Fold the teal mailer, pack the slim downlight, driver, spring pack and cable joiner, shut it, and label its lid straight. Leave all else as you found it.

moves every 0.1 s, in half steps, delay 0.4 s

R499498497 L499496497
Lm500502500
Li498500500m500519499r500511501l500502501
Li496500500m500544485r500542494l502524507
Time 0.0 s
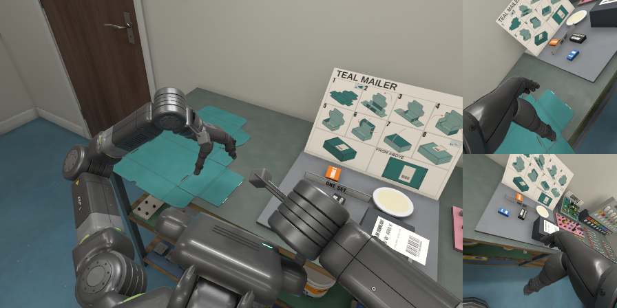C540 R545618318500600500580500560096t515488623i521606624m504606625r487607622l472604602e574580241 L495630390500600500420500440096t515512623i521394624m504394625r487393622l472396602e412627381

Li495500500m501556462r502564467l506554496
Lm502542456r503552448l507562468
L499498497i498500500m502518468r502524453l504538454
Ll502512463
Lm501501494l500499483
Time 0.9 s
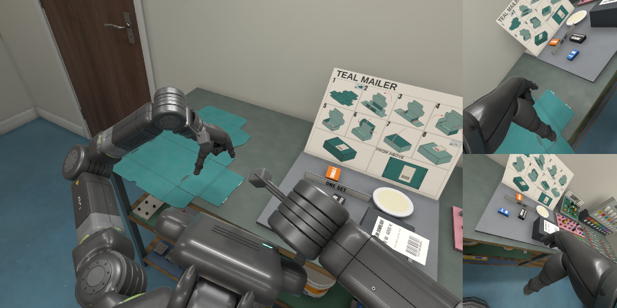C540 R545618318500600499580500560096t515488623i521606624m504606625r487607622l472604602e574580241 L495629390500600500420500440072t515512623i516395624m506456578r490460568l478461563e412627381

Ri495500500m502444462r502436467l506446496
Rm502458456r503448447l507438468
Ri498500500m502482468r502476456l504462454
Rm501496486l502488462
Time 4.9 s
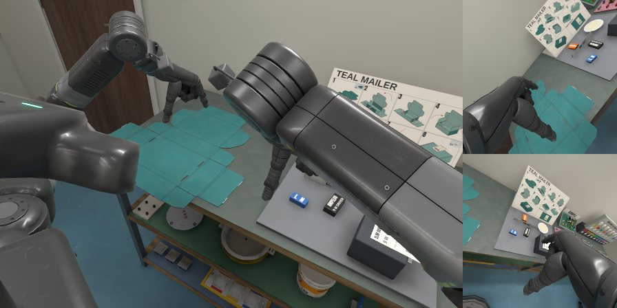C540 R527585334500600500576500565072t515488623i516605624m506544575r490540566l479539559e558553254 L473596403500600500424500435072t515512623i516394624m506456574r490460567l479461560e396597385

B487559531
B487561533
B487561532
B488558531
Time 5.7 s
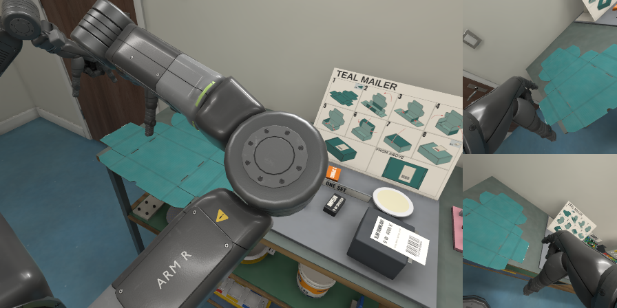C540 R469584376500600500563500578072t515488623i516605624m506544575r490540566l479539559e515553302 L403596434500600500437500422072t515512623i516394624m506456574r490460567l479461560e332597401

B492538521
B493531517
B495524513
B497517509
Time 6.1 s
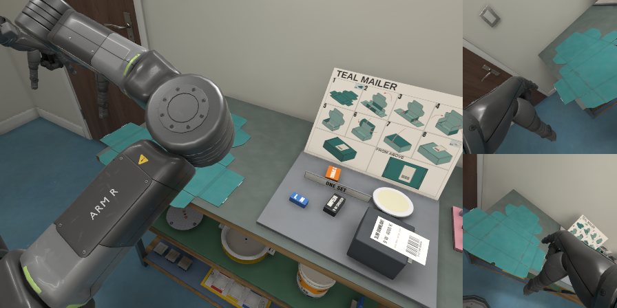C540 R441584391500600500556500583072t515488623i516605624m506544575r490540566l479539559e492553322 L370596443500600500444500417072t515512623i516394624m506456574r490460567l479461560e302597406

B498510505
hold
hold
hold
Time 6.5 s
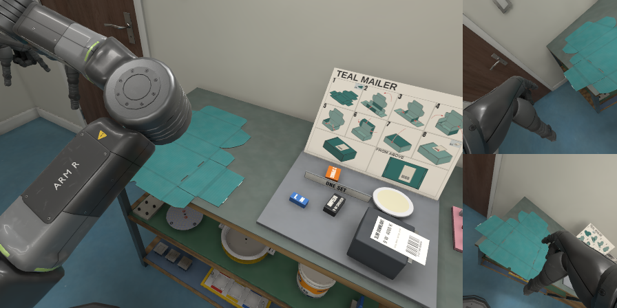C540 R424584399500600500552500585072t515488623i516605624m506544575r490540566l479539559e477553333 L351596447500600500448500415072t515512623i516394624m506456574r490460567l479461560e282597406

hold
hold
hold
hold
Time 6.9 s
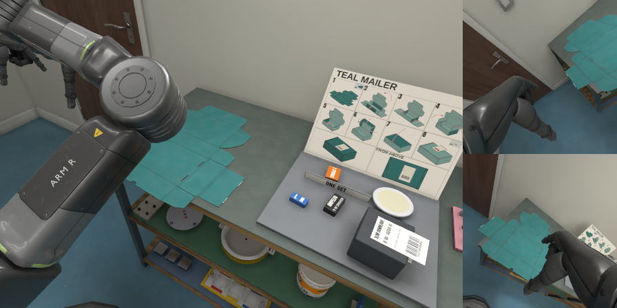C540 R422584399500600500552500586072t515488623i516605624m506544575r490540566l479539559e475553335 L349596447500600500448500414072t515512623i516394624m506456574r490460567l479461560e279597407

hold
Rt500502500i500499500 L533530492501518498500t500498500i500501500
Rt500507502i500493502 L565564485501536498500t500493502i500507502
Rt500512501i500489501 L580586483501544498500t500488501i500511501
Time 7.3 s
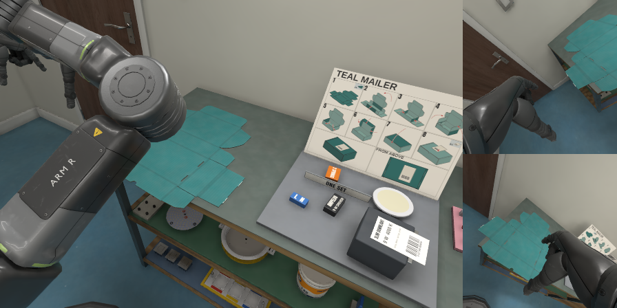C540 R422584399500600500551500586072t515488623i516605624m506544575r490540566l479539559e474553335 L349596448500600500448500414072t515512623i516394624m506456574r490460567l479461560e279597406

Rt500514500i499485498 L580584483502544497500t500486500i500515498
Rt500511497i499488495 L581582481503546495500t500489497i500512495
Rt500509492i500489487 L581582481502546497500t500491492i500511487
Rt500511484i501488484 L580582483502544497500t500489485i500512485
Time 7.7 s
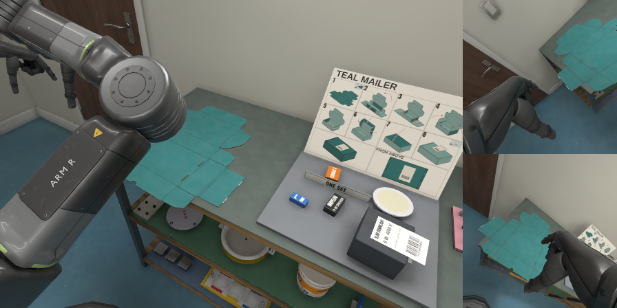C540 R422584399500600500552500586066t515492624i516601625m506544575r490540566l479539559e474553335 L357605446501600500436501424066t515508624i516399625m506456574r490460567l479461560e279599406

Rt501510485i502490488 L582584484502544497500t501490485i501511488
Rt501510489i501497494 L580582483502544497500t501490489i500503494
Rt500504496i500498499 L580582483502546497500t500495495i500502498
Rt500501500 L580582483503546495500i500501500
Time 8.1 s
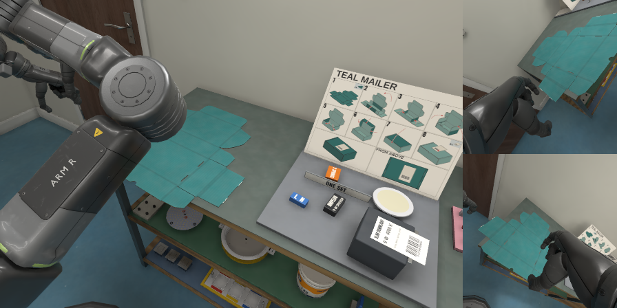C540 R422584399500600500552500586041t515508620i515583616m506544575r490540566l479539559e474553335 L373622443503600501415503448041t515492620i516417616m506456574r490460567l479461560e283607408

Rt499501500i500495499m500500499r500500499 L575578484503542495500t500498500i500503500r500500499e556540512
Rt500501500i500499500r500501500 L549550488502526497500t500499500i500501500
hold
hold
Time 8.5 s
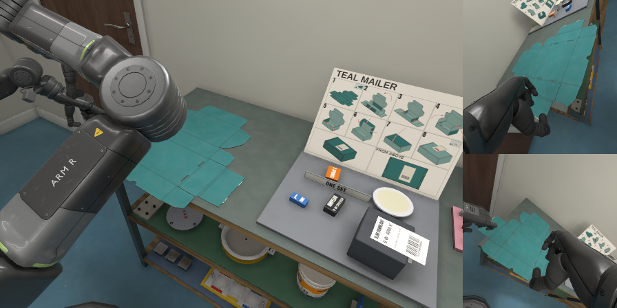C540 R422584399500600500551500586027t516518606i516576607m506544575r490540566l479539559e474553335 L390640440505600500403505477026t516481606i516424607m506456574r490460567l479461560e293617412

hold
L501498498
hold
L501498498
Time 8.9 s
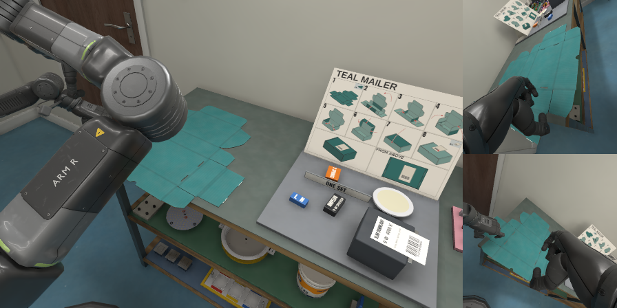C540 R422584399500600500552500586025t516519607i516574607m506544574r490540566l479539559e474553335 L398648439507600500401507493024t516480606i516426607m506456574r490460566l479461560e300622413

R503498495
hold
hold
hold
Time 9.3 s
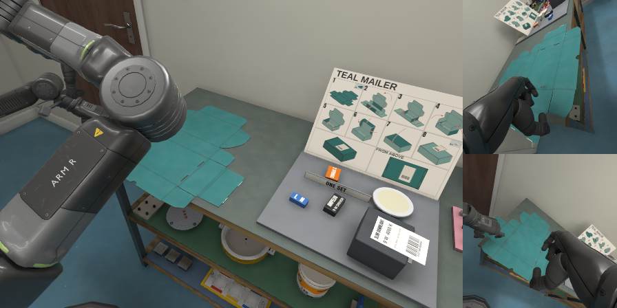C540 R422584399500600500551500586025t516519607i516574607m506544574r490541566l479539559e474553335 L398648439507600500401507492024t516480606i516426607m506456574r490460566l479461560e300622413

hold
R499500497499500502500
R493504496498500508500
R487512495495498516500e507508500
R479520492495498525500e513514498
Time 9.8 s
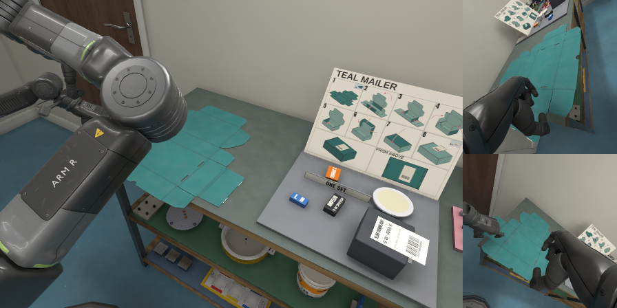C540 R422584399500600500551500586025t516519607i516574607m506544574r490541566l479539559e474553335 L398648439507600500401507492024t516480606i516426607m506456574r490460566l479461560e300622413

R472524488491500534500e519524500
R463528485488500544500e523532500
R456528481484502551500e523534500
R447526475480506560500e527540498
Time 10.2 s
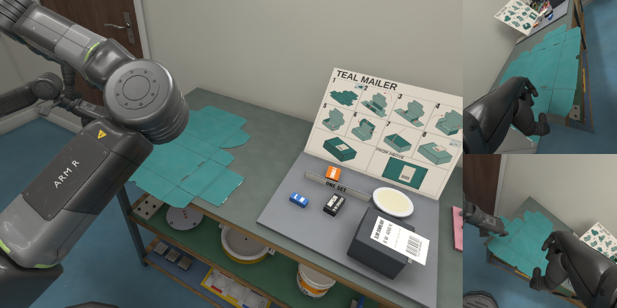C540 R420586399493600497551506586025t516519607i516574607m506544574r490541566l479539559e475554335 L398648439507600500401507492024t516480606i516426607m506456574r490460566l479461560e300622413

R442516472476508567500e530548497
R440504471471512576500e534556494
R439490470466516584500e533558492
R444472473460522590500e537564485
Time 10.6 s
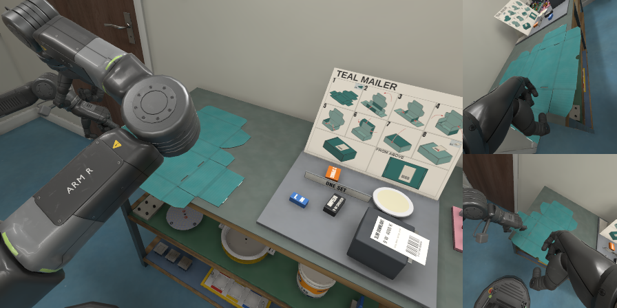C540 R411592396462592488546530584025t516519607i516574607m506544574r490541566l479539559e479559335 L398648439507600500401507492024t516480606i516426607m506456574r490460566l479461560e300622413

R457456479453528593500e536570482
R473440491445532595500e533570480
R495430504438536600500e532572475
R520424521430538605500e534580467
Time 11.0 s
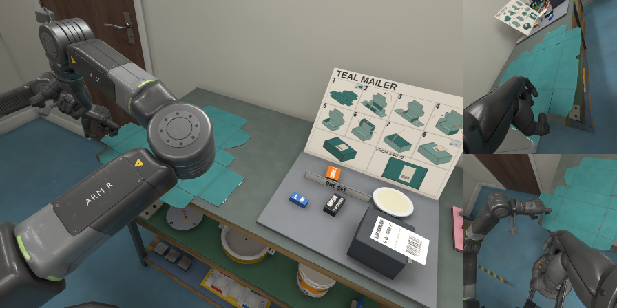C540 R396591390419555478526567569025t516519607i516574607m506544574r490541566l479539559e486569333 L398648439507600500401507492024t516480606i516426607m506456574r490460566l479461560e300622413

R549428539423542605500e529580464
R578440556417542604500e527578458
R606462568410544607500e524578452
R630494578406544607500e522576448
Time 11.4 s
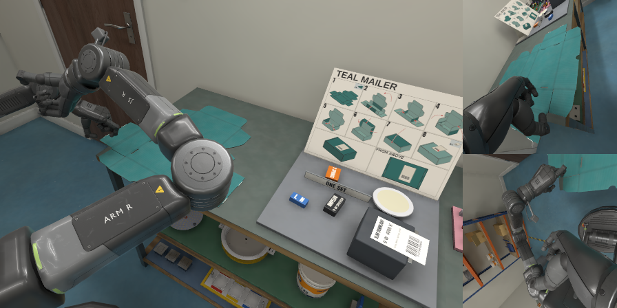C540 R391576390402484493483592535025t516519607i516574607m506544574r490541566l479539559e493583329 L398648439507600500401507492024t516480606i516426607m506456574r490460566l479461560e300622413

R649528582401544606500e518572443
R659566577401542604500e514566441
R659604562400542601500
R650638541399542598500
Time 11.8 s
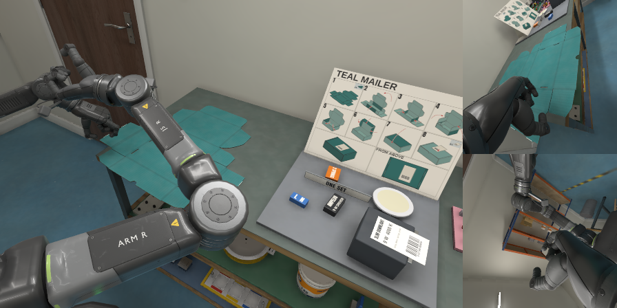C540 R409564404441434546425566499025t516519607i516574607m506544574r490541566l479539559e498598321 L398648439507600500401507492024t516480606i516426607m506456574r490460566l479461560e300622413

R639668518399542598500
R620686490402542593500e501546436
R596692464404540587500e500538437
R572674445409538578500e500526446
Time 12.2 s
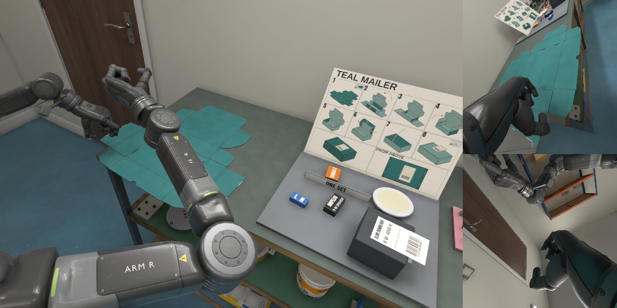C540 R443581421503467594400498503025t516519607i516574607m506544574r490541566l479539559e501611309 L398648439507600500401507492024t516480606i516426607m506456574r490460566l479461560e300622413

R555636440422536565500e499514462
R544594442433534551500e500504477
R535562446441528540500e502498489
R525540450449520530500e503494495
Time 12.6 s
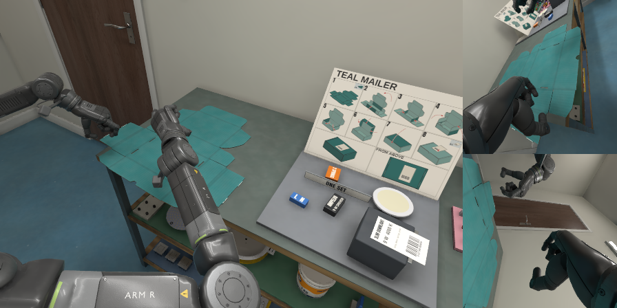C540 R467622418527544585424455547025t516519607i516574607m506544574r490541566l479539559e502619296 L398648438507600500401507492024t516480606i516426607m506456574r490460566l479461560e300622413

R515530451454516526500e502494497
R506520450460512525500e501494498
R502516450463510522500e501496498
R499512455468508518500e501496498
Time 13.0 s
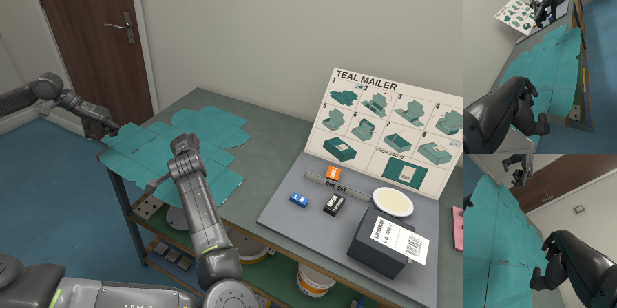C540 R475642405519585549453464581025t516519607i516574607m506544574r490541566l479539559e502621290 L398648438507600500401507492024t516480606i516426607m506456574r490460566l479461560e300622413

R498506461473506514500e500496500
R496502467478504513500e500496500
R495502474482502510500
R495500481489500507500
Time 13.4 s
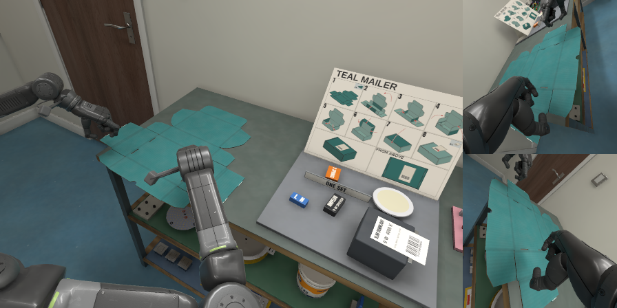C540 R476647394506597523465481592025t516519607i516574607m506544574r490541566l479539559e503620288 L398648438507600500401507492024t516480606i516426607m506456574r490460566l479461560e300622413

R497498489493500503500
hold
hold
hold
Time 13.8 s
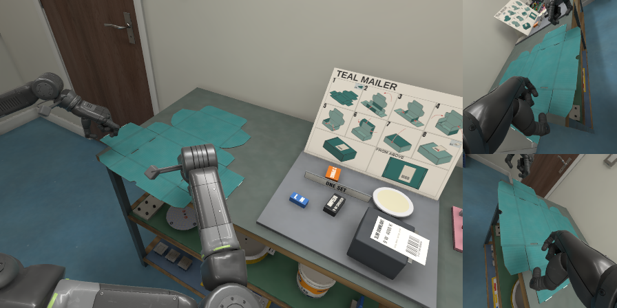C540 R475648388498600508469492595025t516519607i516574607m506544574r490541566l479539559e503619288 L398648438507600500401507492024t516480606i516426607m506456574r490460566l479461560e300622413

hold
R497498501
R496496500
hold
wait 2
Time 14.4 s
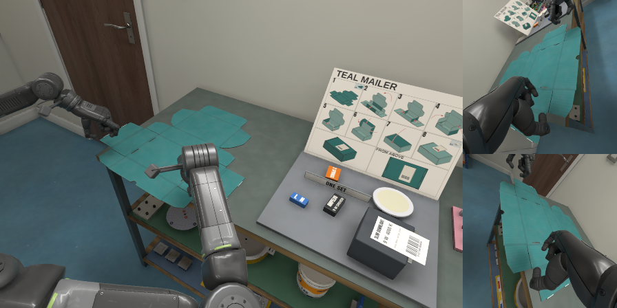C540 R475648387498600506469493595025t516519607i516574607m506544574r490541566l479539559e503619288 L398648438507600500401507492024t516480606i516426607m506456574r490460566l479461560e300622413

R503530499 L503528499500502500500
R504560500 L504558500
R503570499 L504570500
R503552499503502499500 L502554501502500501500
R499534497 L499536497
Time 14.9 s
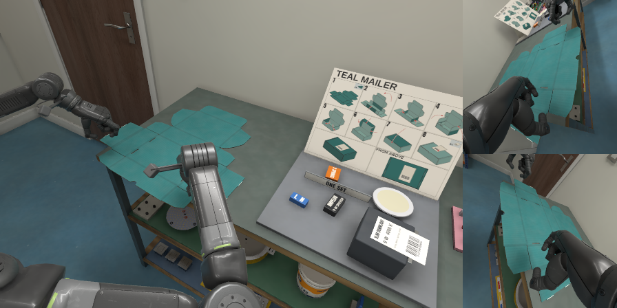C540 R475648387498600506469493595025t516519607i516574607m506544574r490541566l479539559e503619288 L398648438507600500401507492024t516480606i516426607m506456574r490460566l479461560e300622413

R499522497 L499522497
R499514497 L499514497
R498510499 L500508500
R498506499 L498506499
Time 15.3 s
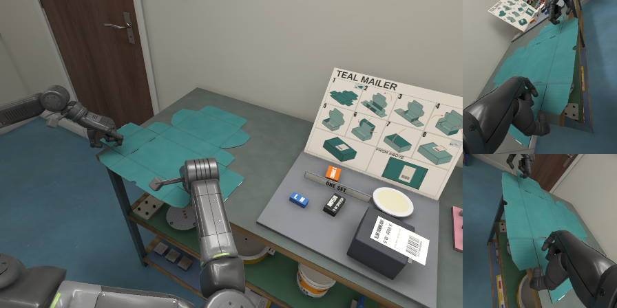C540 R476660388498600507469493595025t516519607i516574607m506544574r490541566l479539559e502623286 L399660439507600500400507493024t516480606i516426607m506456574r490460566l479461560e300627411

hold
hold
hold
hold
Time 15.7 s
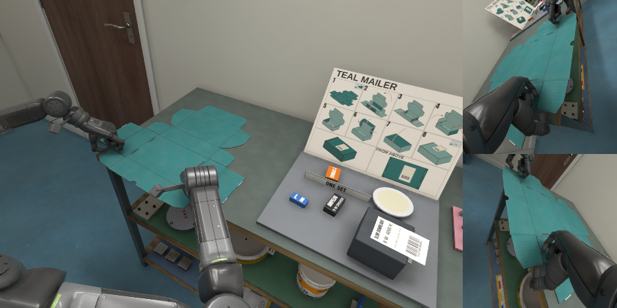C540 R476664387498600507470493595025t516519607i516574607m506544574r490541566l479539559e501625286 L399664439507600501400507493024t516480606i516426607m506456574r490460566l479461560e300628411

hold
L499494497
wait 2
L498498499
hold
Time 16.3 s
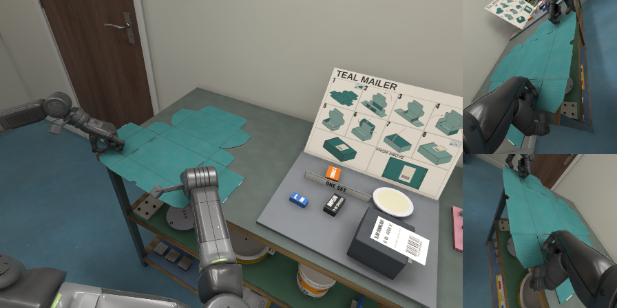C540 R475665387498600507469493595025t516519607i516574607m506544574r490541566l479539559e501625286 L399664439507600501400507493025t516480606i516426607m506456574r490460566l479461560e300628410

hold
R501500498 L498500499
R501502498 L498504499
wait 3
R498504499 L499502497t501501500
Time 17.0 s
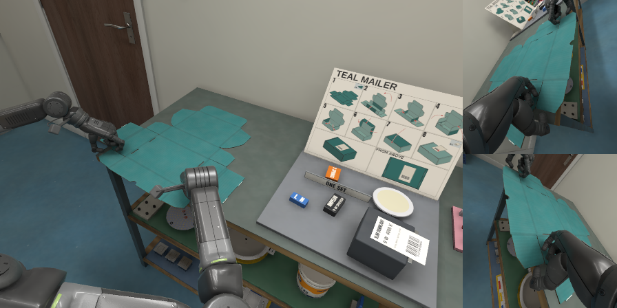C540 R476665387498600507469493595025t516519607i516574607m506544574r490541566l479539559e501625286 L399664439507600501400507493025t516480606i516426607m506456574r490460566l479461560e300628410

Ri500500501 L499504497i500500501
R499504497
R499504497
hold
Ri500501502 Lt502501501i500499501
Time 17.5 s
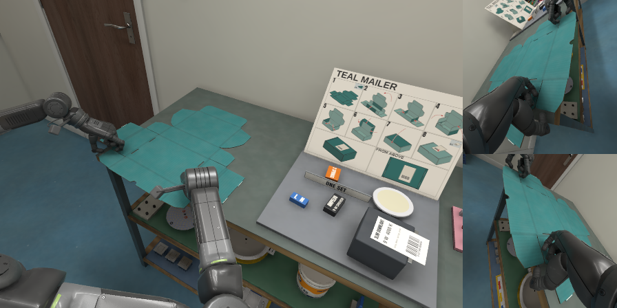C540 R476665387498600508469492595025t516519607i516574607m506544574r490541566l479539559e501625285 L399665439507600501400507493025t516480606i516426607m506456574r490460566l479461560e300628410

hold
R498502499 L499504497
R497500501 L502502497
R495498501i499502502 L505500496t501501500
R491498504 L509500493
R488500504 L510500492
R488500504 L508500491
R491500507499496502500i499503501 L505500487500498500500t501499500
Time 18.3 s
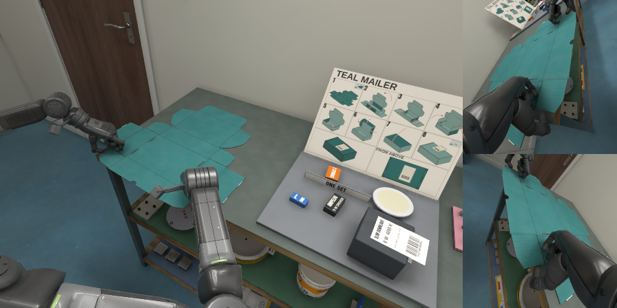C540 R476665388498600508470492595025t516519607i517573607m506544574r490541566l479539559e501625286 L399665439507600501400507493025t517481606i517426607m506456574r490460566l479461560e300628410

R498500508499492502500 L502500480498494499500
R505500508500490500500t502502499 L502500473498492499500
R509500508501490498500t501503499 L502500469498490499500t503498500
R509496508500492500500t501504498 L503494472499492497500
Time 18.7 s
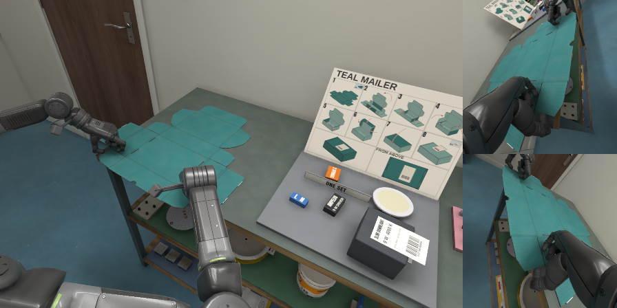C540 R475664388498600507470493595026t515518607i516574608m506544574r490541566l479539559e501625287 L400665438506600501400506493027t517482606i516426608m506456574r490460566l479461560e301629411

R505486508t499505497 L507486481t505497499i500501500
R499474509t498506497i500501500 L510474487500498500500t507496499
R494460510t498506497i500500499 L512460491t507495498i500501499
R480454509i500498499 L516452489t507495498
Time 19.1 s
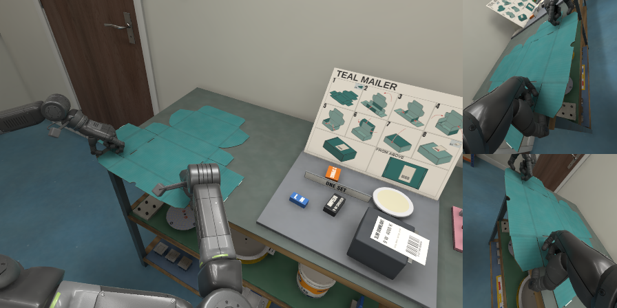C540 R475664389498600506464493593028t519516608i516575608m506544574r490541566l479539559e501625288 L399664435506600501401506488027t513482607i516424608m506456574r490460566l479461560e300629410

R472452511 L522452483t506494497
R467454515t503504498 L529454478t506494497
R463460520t504503498 L536460475
R458468524502500501500t504503499 L541468474
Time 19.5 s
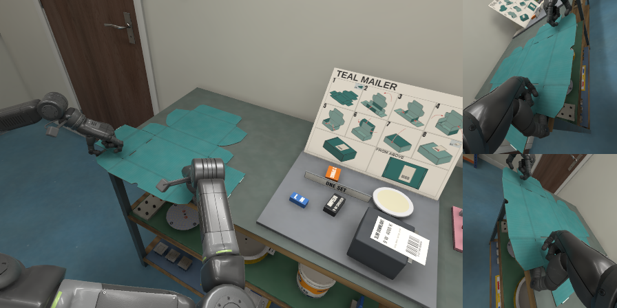C540 R477661390498600506462494592026t515519606i516576608m506544574r490541566l479539559e501624289 L400660433506600501401506486028t515483608i516425608m506456574r490460566l479461560e299628410

R451474527t504501500 L547476472
R449484528500502500500 L550484471500496500500t503500501
R448492529500506500500t502499501 L551492470501494498500t502502501
R449502528502510501500 L548500470501490498500t500503502
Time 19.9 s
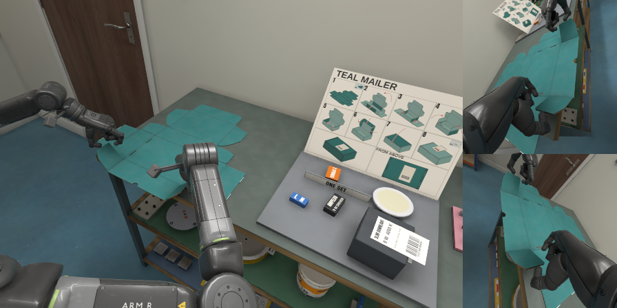C540 R472651392498600506462493592023t516521605i516575608m506544574r490541566l479539559e501622294 L404651430506600501401506486023t518478605i516426607m506456574r490460566l479461560e304625413

R449514528504512500500t500498502 L548510470502486497500t499504502
R455526524504516500500t499497502 L543524475501484494500t499504502
R465540519506518501500t498496502 L534540478501482494500t498504502
R474544512506520501500t498497501 L524544487501480494500t498503501
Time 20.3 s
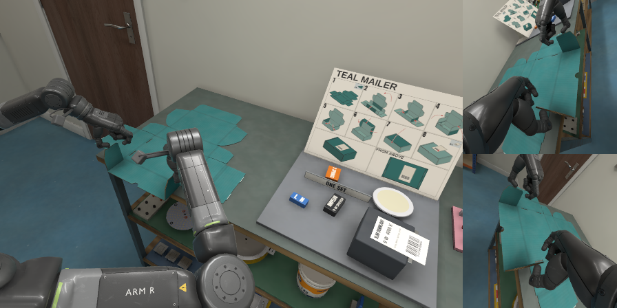C540 R463647398497600506464493593021t519523604i516575608m506544574r490541566l479539559e500622303 L414647425507600501401507484021t521477604i516426607m506456574r490460566l479461560e314626416

R484548507506520501500e489528496 L513548489503480495500t497502501
R491544504506518501500 L506544494503484495500t498501501e497526486
R497536501506514501500t499499500 L501534498503486495500e493518489
R500522500504508500500 L500520500502490497500
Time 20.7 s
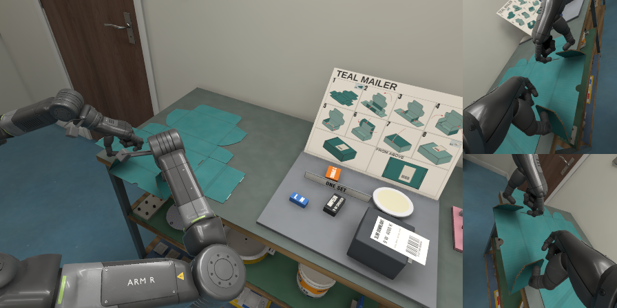C540 R455652403497600509474491596024t518520606i516575608m506544574r490541566l479539559e496626308 L422651421509600502404509474025t520481606i516426607m506456574r490460566l479461560e320631415

Rt500499500 L500508500t500499500
Rt501500500
hold
Rt501500500
